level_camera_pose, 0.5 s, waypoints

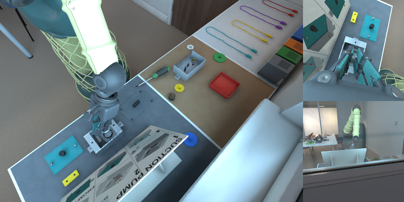R -191 533 171, -34 88 -32, -70 0 71, 13. Camera 645, -1 89 46, 100 1 0
R452633293466588468430500571013

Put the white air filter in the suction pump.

R451642292466588468431500572000
